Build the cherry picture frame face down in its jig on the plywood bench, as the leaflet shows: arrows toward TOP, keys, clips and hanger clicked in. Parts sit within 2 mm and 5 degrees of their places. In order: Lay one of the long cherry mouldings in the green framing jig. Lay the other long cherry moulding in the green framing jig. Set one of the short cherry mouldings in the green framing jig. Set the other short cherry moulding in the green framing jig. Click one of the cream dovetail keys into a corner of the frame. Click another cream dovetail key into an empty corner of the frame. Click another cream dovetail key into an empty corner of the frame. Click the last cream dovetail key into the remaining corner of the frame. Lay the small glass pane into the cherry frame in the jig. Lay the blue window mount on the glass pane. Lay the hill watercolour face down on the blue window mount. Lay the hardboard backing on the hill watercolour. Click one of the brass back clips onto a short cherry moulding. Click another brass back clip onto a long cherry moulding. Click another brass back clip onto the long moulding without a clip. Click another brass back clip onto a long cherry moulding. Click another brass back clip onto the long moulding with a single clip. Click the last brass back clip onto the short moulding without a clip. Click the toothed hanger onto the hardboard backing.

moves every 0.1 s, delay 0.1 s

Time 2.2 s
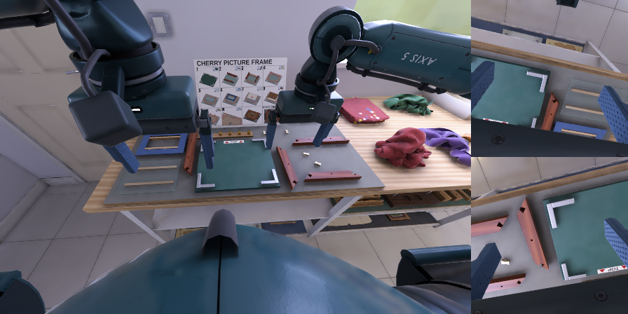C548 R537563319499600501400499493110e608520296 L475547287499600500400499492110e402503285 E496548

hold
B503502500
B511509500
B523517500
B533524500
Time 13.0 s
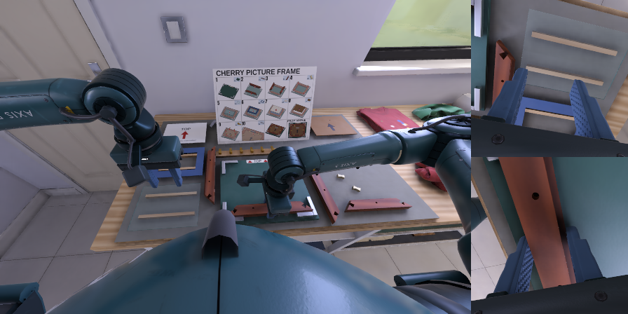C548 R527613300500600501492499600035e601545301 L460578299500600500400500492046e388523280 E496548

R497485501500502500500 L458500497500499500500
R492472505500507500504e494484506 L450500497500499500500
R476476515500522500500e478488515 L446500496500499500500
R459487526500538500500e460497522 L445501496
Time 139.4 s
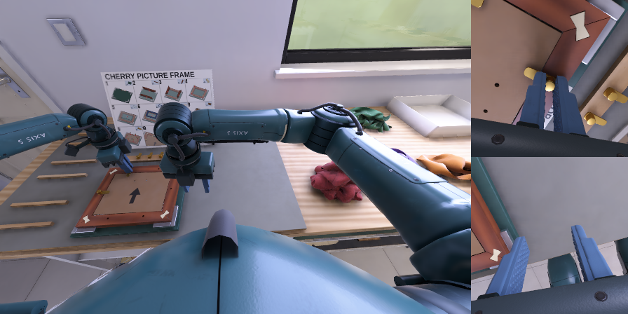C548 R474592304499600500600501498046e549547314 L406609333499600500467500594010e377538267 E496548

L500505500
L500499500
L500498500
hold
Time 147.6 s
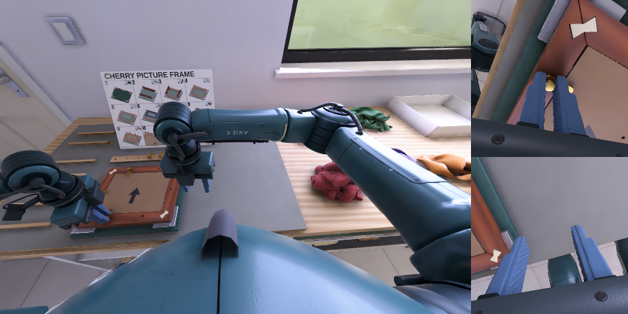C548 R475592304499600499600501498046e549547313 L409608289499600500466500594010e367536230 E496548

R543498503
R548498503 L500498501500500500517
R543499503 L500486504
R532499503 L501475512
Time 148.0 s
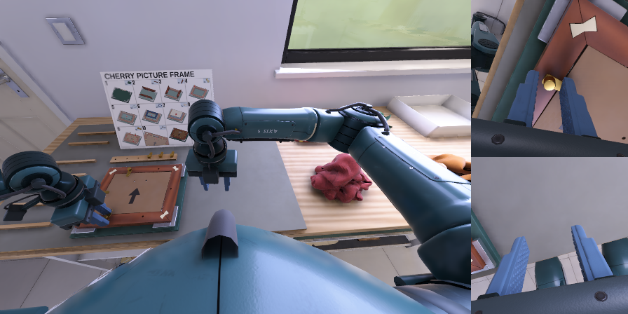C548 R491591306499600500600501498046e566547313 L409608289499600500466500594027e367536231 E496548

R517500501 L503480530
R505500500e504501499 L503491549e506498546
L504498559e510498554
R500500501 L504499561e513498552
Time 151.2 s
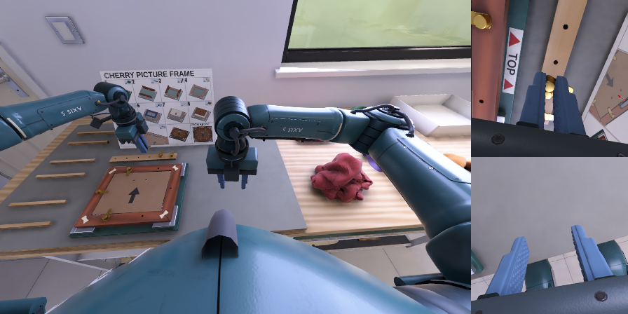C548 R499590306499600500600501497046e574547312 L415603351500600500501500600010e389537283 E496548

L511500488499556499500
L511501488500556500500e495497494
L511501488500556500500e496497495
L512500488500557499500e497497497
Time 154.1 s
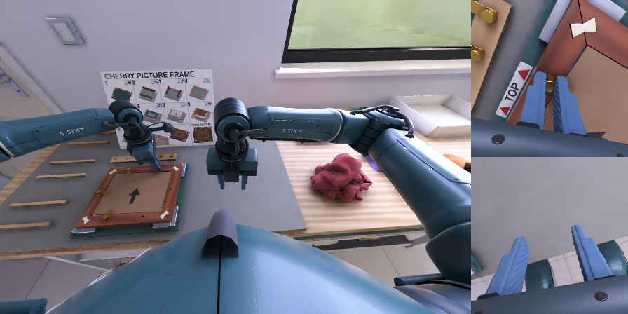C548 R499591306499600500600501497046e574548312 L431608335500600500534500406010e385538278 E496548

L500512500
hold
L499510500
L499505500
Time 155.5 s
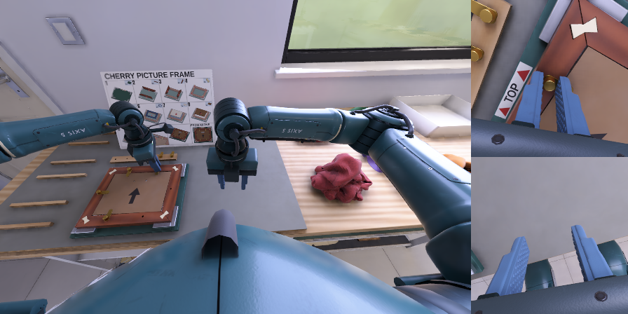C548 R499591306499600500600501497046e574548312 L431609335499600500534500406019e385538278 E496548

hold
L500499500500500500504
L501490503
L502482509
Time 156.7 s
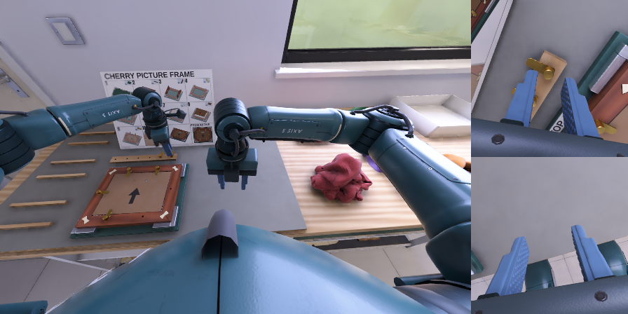C548 R499591306499600500600501497046e574548312 L435610355499600499534499406027e400540292 E496548

L500501500
hold
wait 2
L500503500500500500496
L500507501
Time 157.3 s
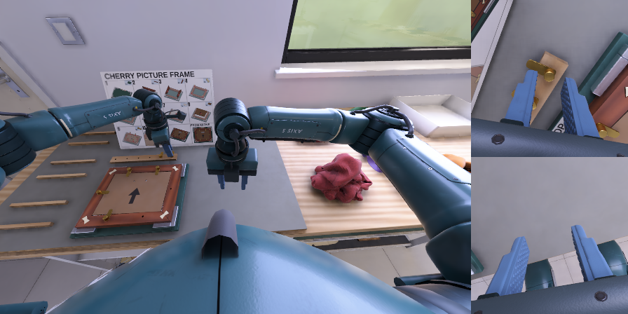C548 R499591306499600500600501497046e574548312 L435610355499600499533500406027e400541292 E496548

L500510501
L500511500
L500508499
L500504500501500500500
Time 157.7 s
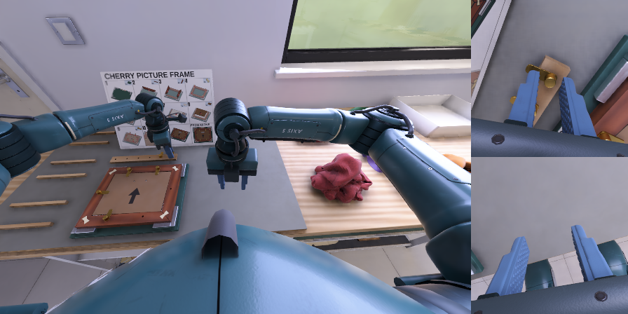C548 R499591306499600500600501497046e574548312 L435614356499600499533499406023e401543292 E496548

hold
hold
hold
L500500500500500500477
hold
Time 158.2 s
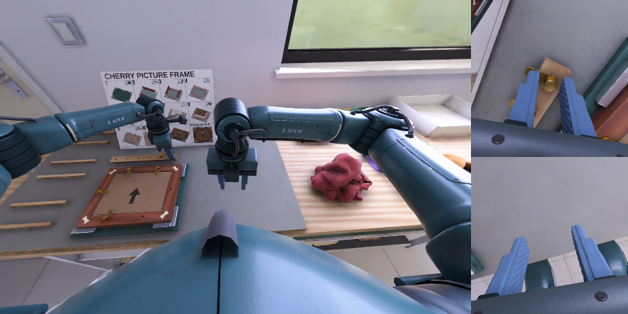C548 R499591306499600500600501497046e574548312 L435615356499600500533500406023e401543292 E496548

hold
hold
hold
hold
L500492500
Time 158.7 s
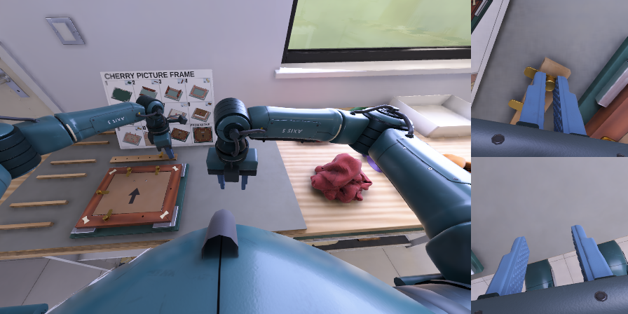C548 R499591306499600500600501497046e574548312 L435615356499600500533500406010e401543292 E496548

L500477500
L500465495
L500461487
L499469473
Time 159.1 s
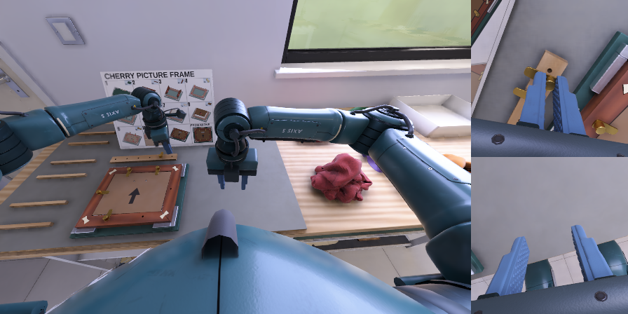C548 R499591306499600500600501497046e574548312 L435606355499600500533501406010e399539291 E496548

L499484458e472487477
L498496448
L498500444
L498501444
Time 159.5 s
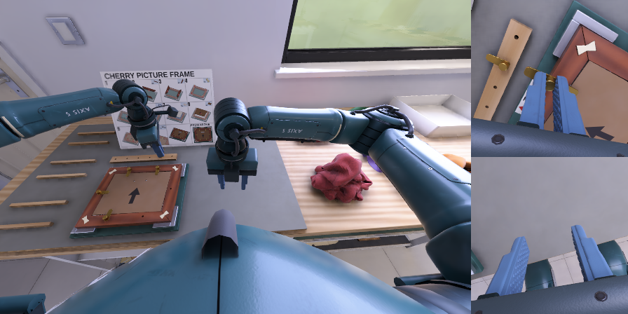C548 R499591306499600500600501497046e574548312 L435598339499600501533501406010e388534281 E496548

L499501444498501500500
L499501444
L498501444
L498503445
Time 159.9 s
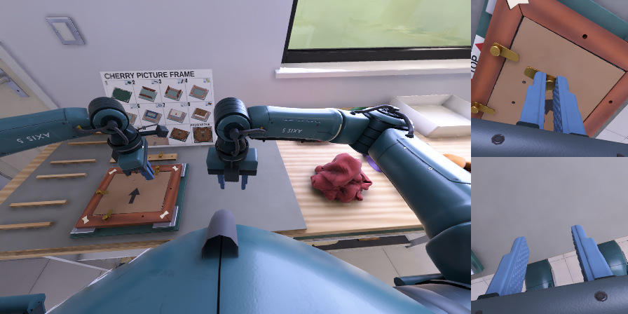C548 R499591306499600500600501497046e574548312 L434598315499600501533501405010e378534268 E496548

L499506447
L499513458
L499521475e495503487
L500520490
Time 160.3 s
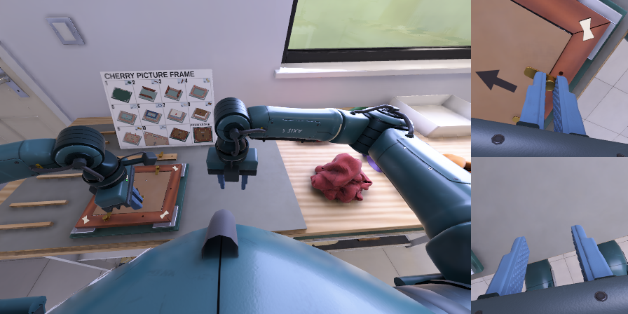C548 R499591306499600500600501497046e574548312 L434600294499600500533501405010e372536255 E496548

L500510497
hold
L500500500
hold
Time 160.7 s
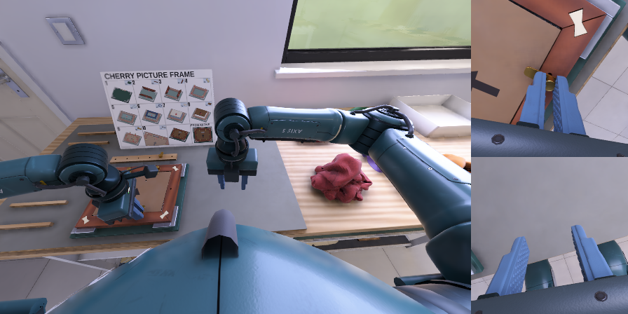C548 R499591306499600500600501497046e574548312 L434606291499600500533500405010e371537254 E496548

hold
L500502500
L500503500
L500503500
L500503500
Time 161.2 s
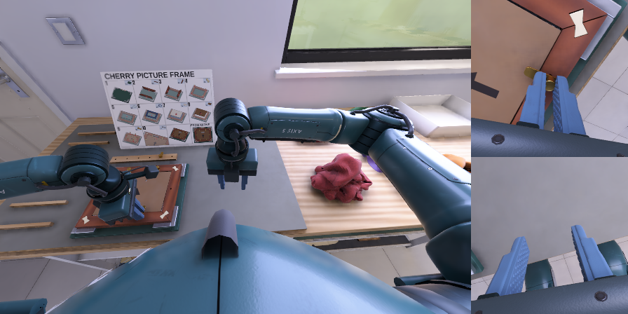C548 R499591306499600500600501497046e574548312 L434607291499600500533500405010e372537254 E496548

L500504500
L500503500
hold
hold
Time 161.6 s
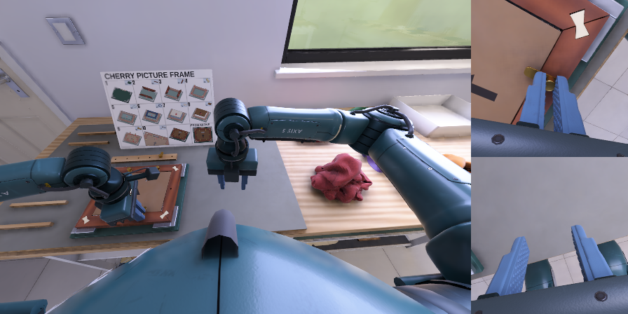C548 R499591306499600500600501497046e574548312 L434608291499600500533500405010e372537254 E496548

L500503500
L500507500
L500509500
L500512500
L500512500500499499500
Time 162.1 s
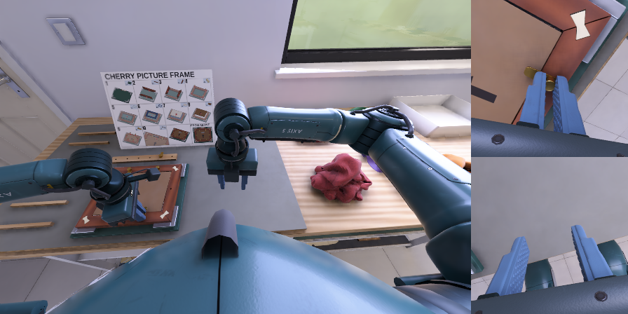C548 R499591306499600500600501497046e574548312 L434609291499600500533500405010e372538254 E496548

L500510500
L499504500
L499498500
L500496500500500500500
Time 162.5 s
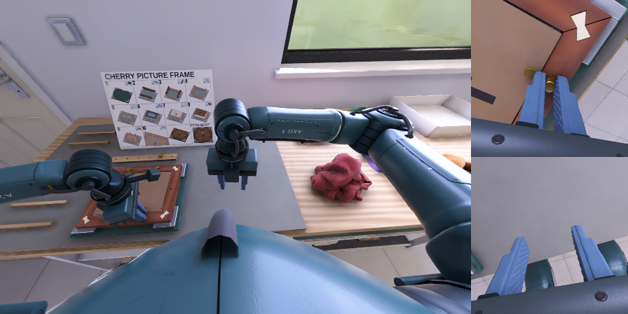C548 R499591306499600500600501497046e574548312 L434609291500600500533500406010e371538254 E496548

hold
L500498500
hold
R503500500
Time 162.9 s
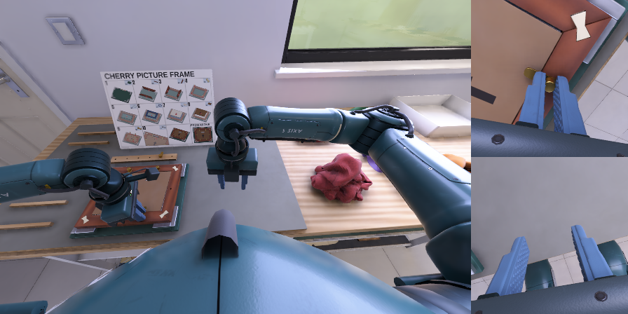C548 R499591306499600500600501497046e574548312 L434608291500600500533500406010e371538253 E496548

R516499501 L500500500
R530498503 L500501500500500500512
R536498503
R532498503 L500497500500500501515
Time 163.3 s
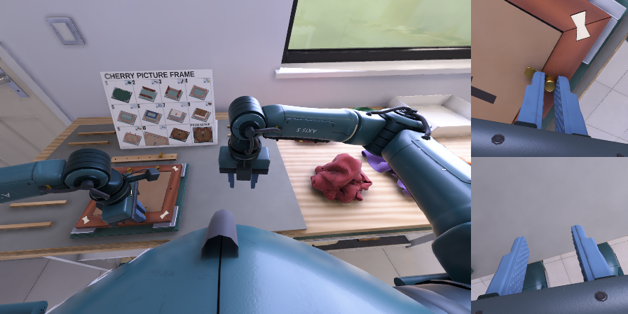C548 R508591307499600500600501497046e581547310 L434609291500600500533500406017e371538253 E496548

R519499502 L499486504
L498476512500500500500
L495480532
L493491549
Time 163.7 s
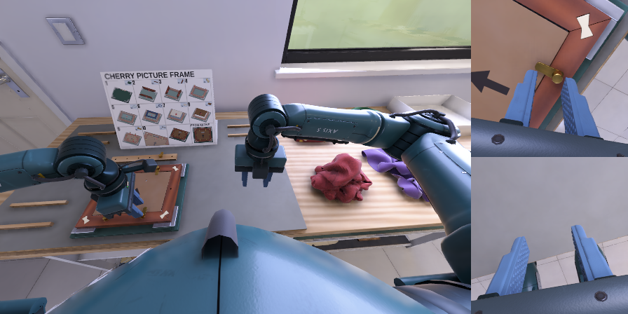C548 R515590308499600500600501497046e590547307 L433602295500600500533500406027e372536254 E496548

L492497558e513497530
L491499559e516495532
L491500560
L491501560
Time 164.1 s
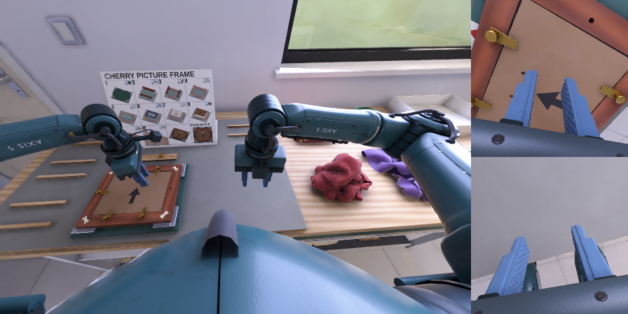C548 R515590308499600500600501497046e590547307 L430600319500600500533500406027e377535266 E496548

L491501560
L491501559
L492507553
L493515545
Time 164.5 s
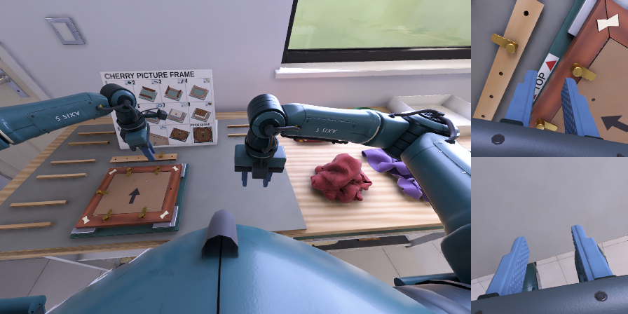C548 R515590308499600500600501497046e590547307 L426601345500600499533499406027e387536280 E496548

L496522528
L498524512
L499517502
hold
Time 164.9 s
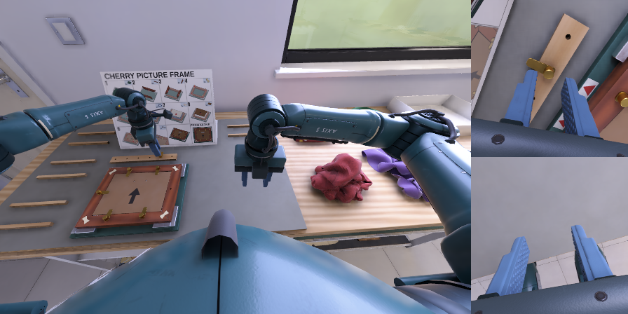C548 R515590308499600500600501497046e590547307 L424610355500600499533499406027e395540288 E496548

hold
hold
L499504500500499500496
L499507501
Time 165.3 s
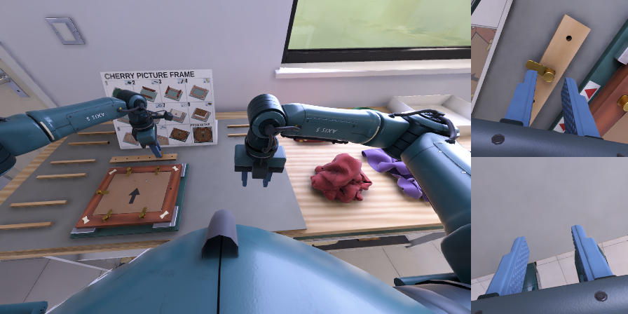C548 R515590308499600500600501497046e590547307 L424611355500600500533500406023e395541288 E496548

L500510501
L500511500
L500508500
L500504500500500500477
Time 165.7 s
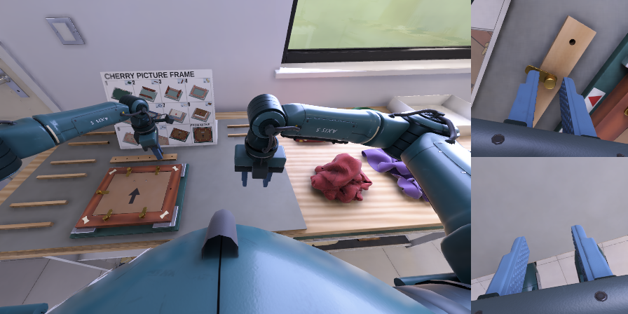C548 R515590308499600500600501497046e590547307 L424614355500600500534500406023e396542288 E496548

hold
hold
hold
L500497500
